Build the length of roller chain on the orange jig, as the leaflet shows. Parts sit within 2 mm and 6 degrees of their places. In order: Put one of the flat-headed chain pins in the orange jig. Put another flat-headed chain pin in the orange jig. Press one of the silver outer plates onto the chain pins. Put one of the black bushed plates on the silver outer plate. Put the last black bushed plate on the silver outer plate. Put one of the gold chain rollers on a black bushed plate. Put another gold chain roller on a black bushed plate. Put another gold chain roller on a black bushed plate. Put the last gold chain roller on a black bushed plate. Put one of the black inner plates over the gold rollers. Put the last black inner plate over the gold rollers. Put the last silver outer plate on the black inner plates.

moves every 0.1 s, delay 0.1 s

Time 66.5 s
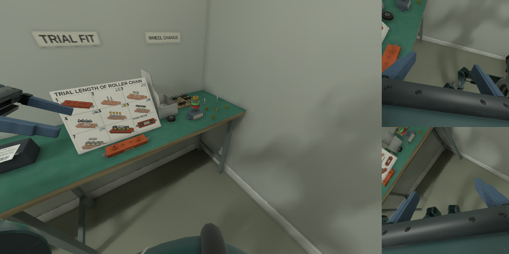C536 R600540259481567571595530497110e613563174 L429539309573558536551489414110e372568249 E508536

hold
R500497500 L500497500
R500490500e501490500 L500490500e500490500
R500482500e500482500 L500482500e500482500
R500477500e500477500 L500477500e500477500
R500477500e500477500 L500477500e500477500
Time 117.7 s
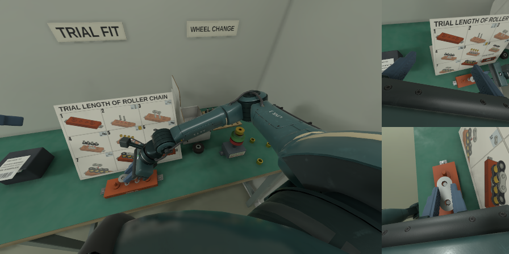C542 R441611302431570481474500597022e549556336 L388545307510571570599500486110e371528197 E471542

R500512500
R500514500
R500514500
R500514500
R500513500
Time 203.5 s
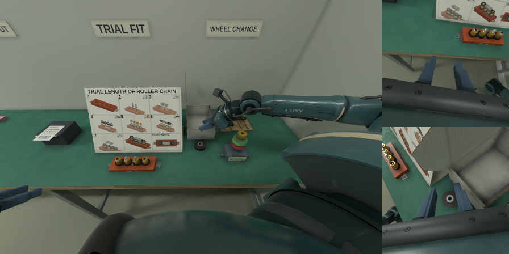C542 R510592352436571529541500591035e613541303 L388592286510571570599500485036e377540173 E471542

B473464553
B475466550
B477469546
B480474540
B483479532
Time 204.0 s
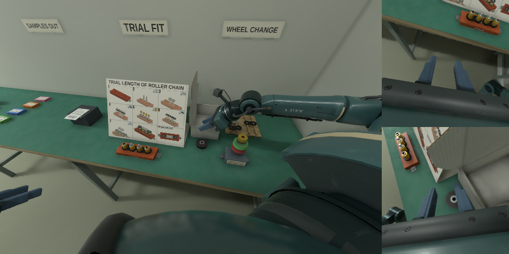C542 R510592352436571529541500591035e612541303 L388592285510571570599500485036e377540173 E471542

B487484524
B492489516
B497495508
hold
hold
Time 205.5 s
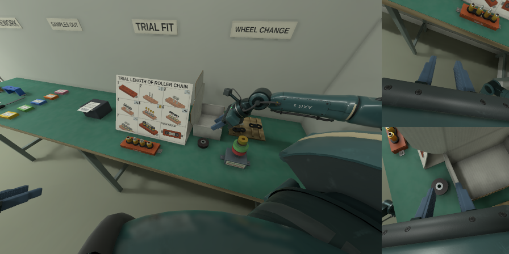C542 R527596359445579527543500590040e616539298 L388592286510571570599500485036e377540173 E471542

R550513519495501491500
R550512519496502492500
R549512519498503495500
R548512520501503500500
R547511521503504504500
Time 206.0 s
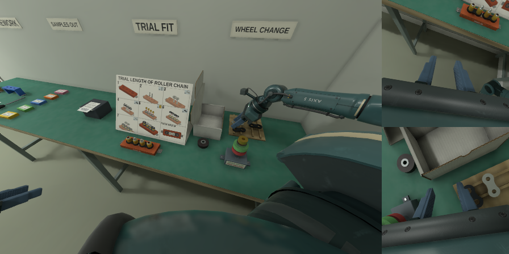C542 R553603369455586523546500589044e617538295 L388592285510571570599500485036e377540173 E471542

R547510521505504507500
R546510521506504508500e503503495
R547510521506504509500e502505499
R544509521506504509500
R541508520506504508500
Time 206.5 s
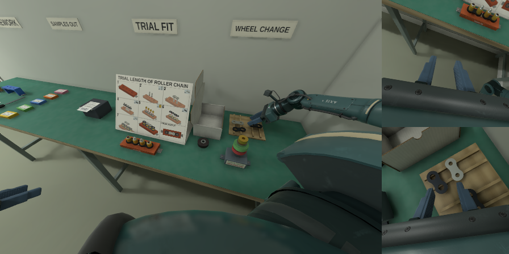C542 R578608381446577534553500585044e619538292 L388591285510571570599500485036e377540173 E471542

R533507515504503506500
R524505511503502504500
R512502506502501502500
R504501502
R500500500
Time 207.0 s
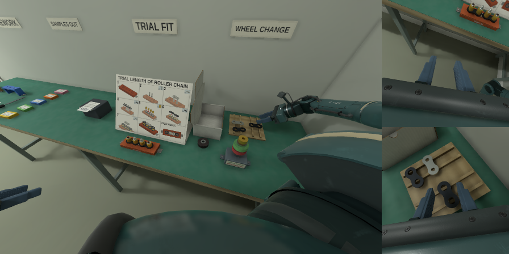C542 R591611387441570540556500583044e616540297 L388591285510571570599500485036e377540173 E471542

hold
R498501500
R492508501
R485515503
R484518506
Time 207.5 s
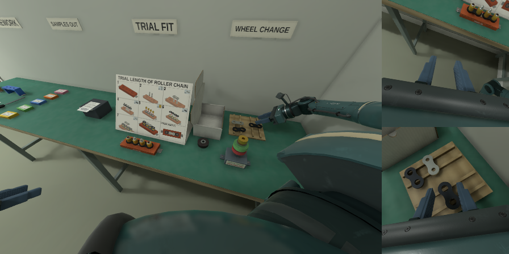C542 R589613388441570540556500583044e616541297 L388591286510571570599500485036e377540173 E471542

R489517506
R494514504
R497511502
R499506501
hold
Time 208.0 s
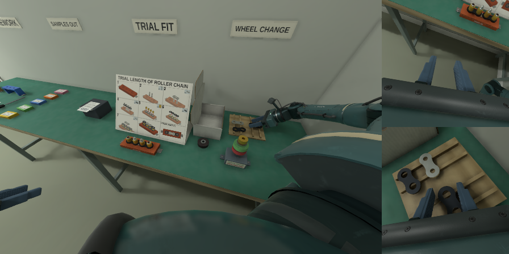C542 R584621390441570540556500583044e613543303 L388591285510571570599500485036e377540173 E471542

hold
R500500500500499500460
R500500500500499500460
R500500500500500500460
R500500500500500500466
hold
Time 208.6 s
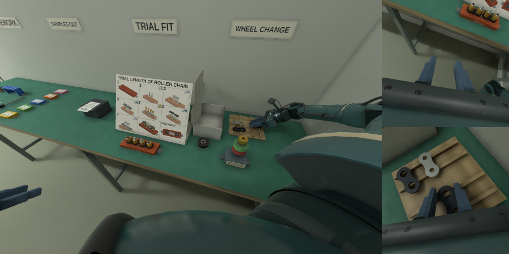C542 R584621390441570540556500583034e612543303 L388591285510571570599500485036e377540173 E471542

hold
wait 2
R499485500
R499469500
R498455499
R494448498499500500500
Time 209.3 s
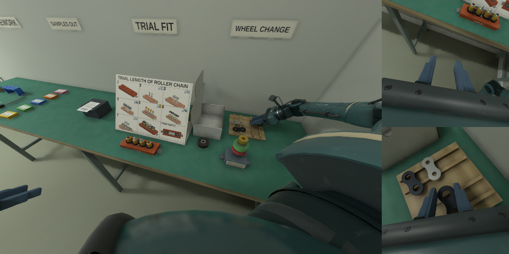C542 R584615390441570540556500583033e614541300 L388591285510571570599500485036e377540173 E471542

R490445497498500498500
R487445497498500497500
R485446496497500496500e504499492 Le500499500
R484446496497500496500e501501498
R484446497497501497500
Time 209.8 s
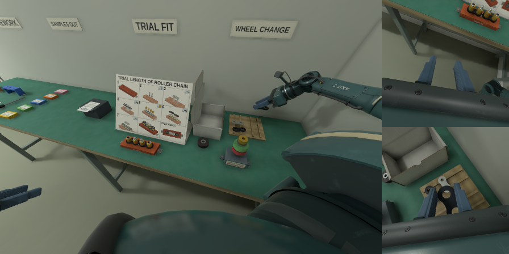C542 R579586388444574538556500583033e618539292 L388591285510571570599500485036e377540173 E471542

R484448496497500497500
R483447496497500496500
R482447496497500496500
R478450496497500496500
R472454495497500497500
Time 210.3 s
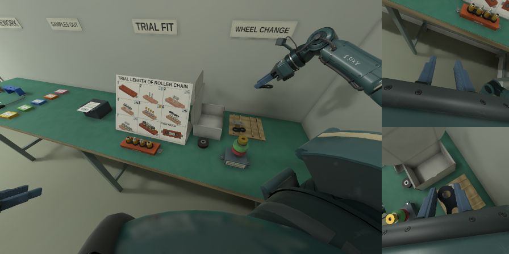C542 R570557386450579534556500583033e616538297 L388592286510571570599500485036e377540173 E471542

R462464493497500497500
R453476490498500497500
R447489489498500497500e485492517
R445497489498500498500
R444499490498500498500
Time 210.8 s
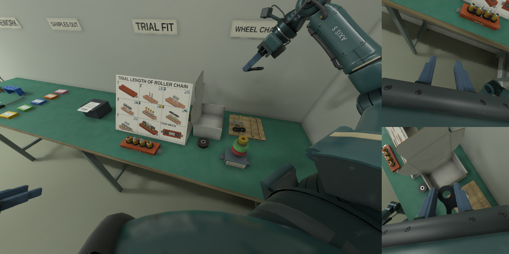C542 R549541381456584531557500582033e608535309 L388592286510571570599500485036e377540173 E471542

R444501489498500498500
R444501489499500498500
R444501489499500498500
R444500489498500498500
R444500489
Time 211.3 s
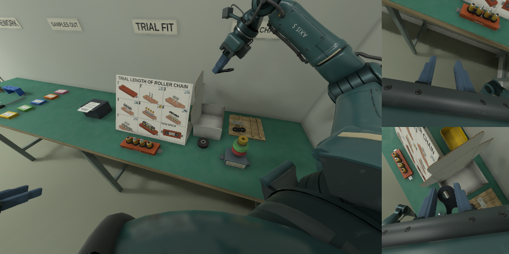C542 R520541375459587529557499582033e596531321 L388592286510571570599500485036e377540173 E471542

R444500489e466488519
R444500489
R444499490501500501500
R443499490502501502500
R443499490502501503500
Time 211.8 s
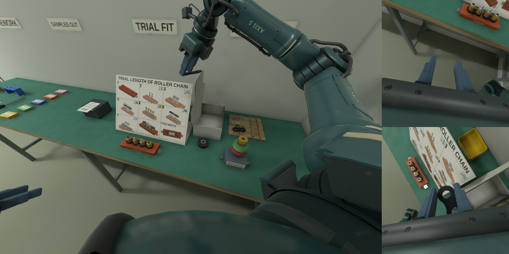C542 R490541369460587528557500582033e576526331 L388592286510571570599500485036e377540173 E471542

R444499489
R444500489502500502500
R444502490502500502500
R446509490502501503500
R449518491502501503500
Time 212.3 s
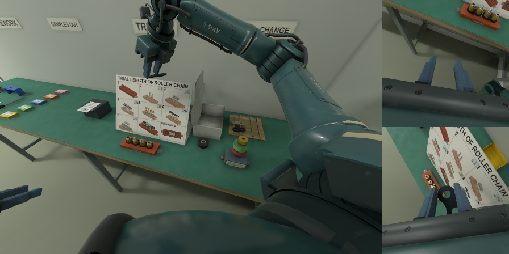C542 R459541363457585531558499582033e553523336 L388592286510571570599500485036e377540173 E471542

R457531493503501504500
R466542495504500504500
R474549496504500504500
R478552497503500504500e491524502
R480553497503500504500e492525501
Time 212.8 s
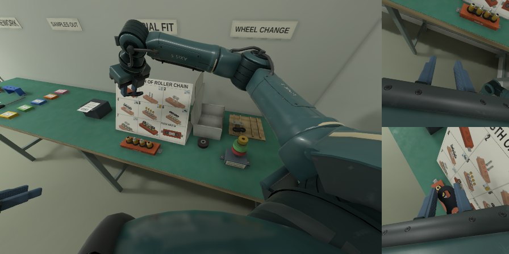C542 R438559359452580536559499581033e539530337 L388592285510571570599500485036e377540173 E471542

R480553497503500504500e490526500
R480553497503500504500e489527498
R480552497503501504500
R480551497504501504500
R481551497503500504500
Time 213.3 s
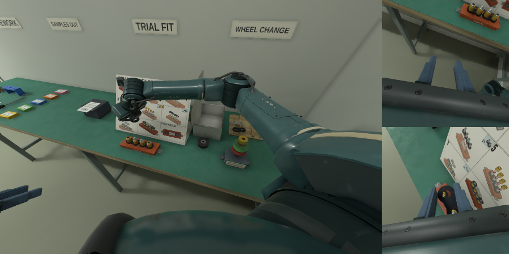C542 R427587357446574540559499581033e532544336 L388592285510571570599500485036e377540173 E471542

R485543497502500503500
R490532498502500502500
R495517499
hold
hold
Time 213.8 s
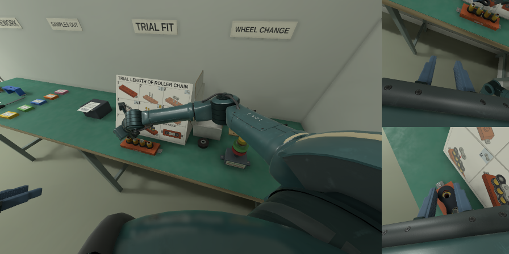C542 R420607356443570543559499581033e526557333 L388592285510571570599500485036e377540173 E471542

hold
hold
R500505500500498500500
R499511499500497500500
R499513500500498500500
R499510500
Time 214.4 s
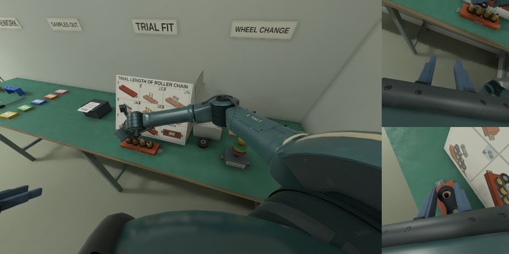C542 R419610356442570541557499582033e526559332 L388592285510571570599500485036e377540173 E471542

R500508499
R501506500
R500504500
hold
R500500500
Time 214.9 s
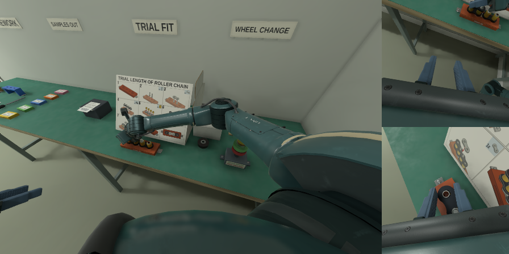C542 R419613355442570541557499582033e526560332 L388592285510571570599500485036e377540173 E471542

hold
R501500500500500500510
R500500500500500500508
hold
hold
R501498500
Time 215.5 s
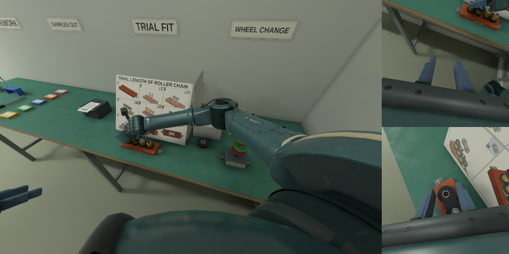C542 R419613355442570541557499582041e526560332 L388592285510571570599500485036e377540173 E471542

R502485500e503489504
R506471500500499500500e509482507
R518462497500498500500e523479510
R531460496500496500500e537476512
R538459495500495500500
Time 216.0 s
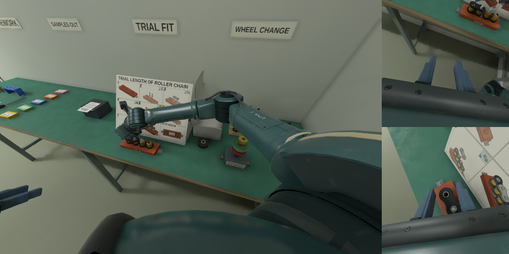C542 R423603355441570541556499583041e531554335 L388592286510571570599500485036e377540173 E471542

R540460495499495500500
R540460495499495500500
R540461495500495500500
R541461495500495500500
R542463495499495500500
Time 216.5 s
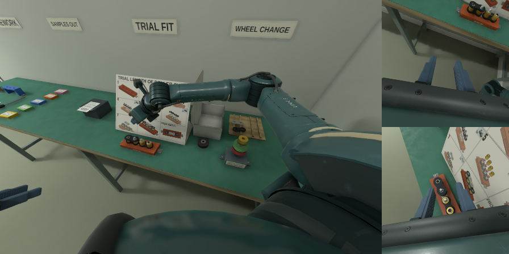C542 R444581353437570535548499588041e554542338 L388591286511571570599500485036e377540173 E471542

R545468497499494499500e546484489
R549474500500494499500e551486484
R553483503500495500500
R555492505499495500500
R556496507499494500500
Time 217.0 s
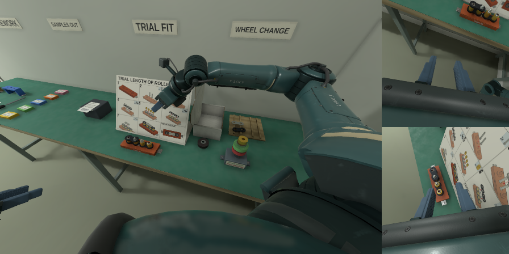C542 R469567352435570529540499592041e580536331 L388592285511571570599500485036e377540173 E471542

R556499508500494500500
R556500508500495500500
R555501508500495499500
R556502509500494499500
R555503509500494500500
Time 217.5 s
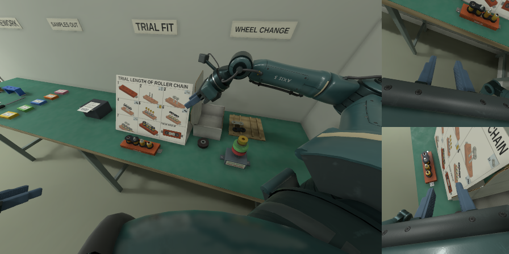C542 R499566357432570522531500595041e604538313 L388592286511571570599500485036e377540173 E471542

R554509510500495500500
R552515511500495499500
R548524513500495499500
R545531514500495499500
R542536515500496500500
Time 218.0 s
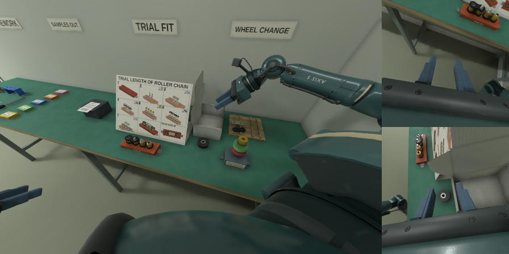C542 R527572363431570515521500598041e616539298 L388592286510571570599500485036e377540173 E471542

R540537515500496500500
R539537515500496499500
R539537515500496499500
R540537514500495499500
R540537515501496499500
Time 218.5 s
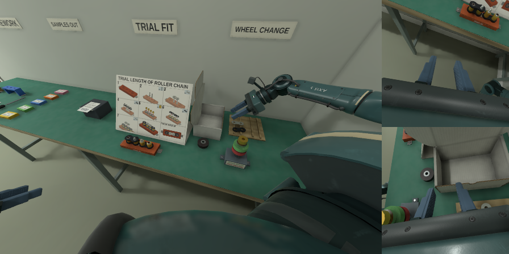C542 R548591371430570510514501599041e616539297 L388592285510571570599500485036e377540173 E471542

R538536514501496500500
R536534513500496500500
R529527511500497499500
R520519508500498499500
R511509504
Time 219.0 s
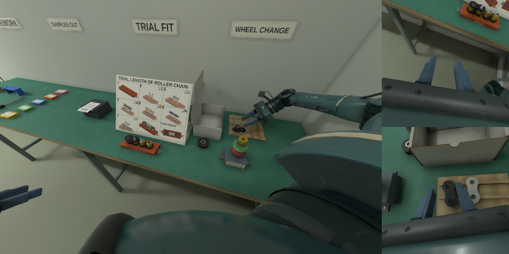C542 R567610378429570504507501600041e611543305 L388592285510571570599500485036e377540173 E471542

hold
hold
hold
hold
hold
R491510501
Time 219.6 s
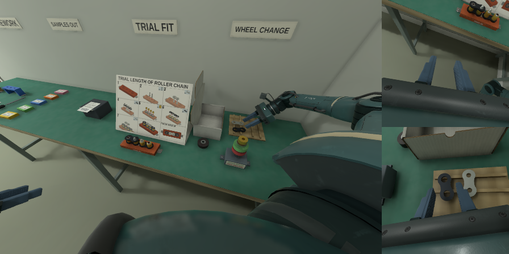C542 R570612379429571504506500600041e610544307 L388592285510571570599500485036e377540173 E471542

R483518501501499500500
R483520500
R489516500
R494513500
R497511500500500499500
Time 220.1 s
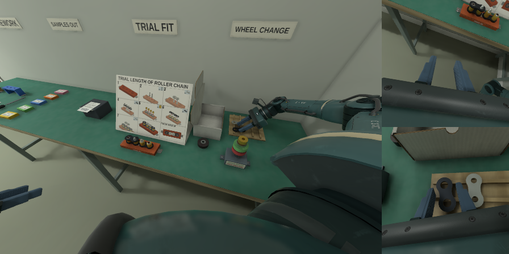C542 R563620379429571504505500600041e607546310 L388592286510571570599500485036e377540173 E471542

R499506500
hold
R500500500
R500500500500500500460
hold
hold
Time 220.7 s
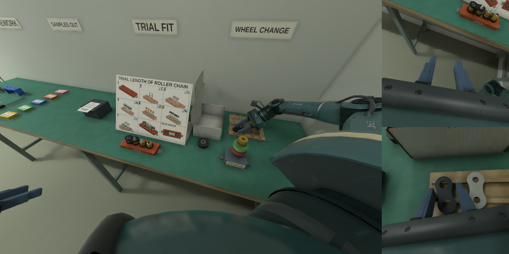C542 R563622379430571504505500600037e606547310 L388592286510571570599500485036e377540173 E471542

hold
hold
hold
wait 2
R500487500
R499471500
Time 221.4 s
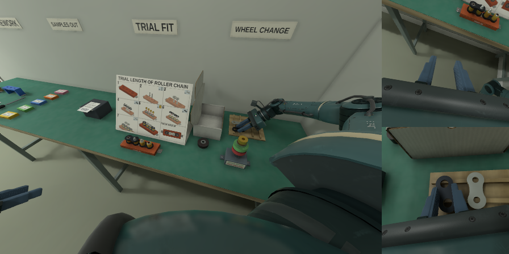C542 R563622379430571504505500600025e606547310 L388592285510571570599500485036e377540173 E471542

R495457497
R488452494
R478454489500501501500
R469459485499502501500
R465463482
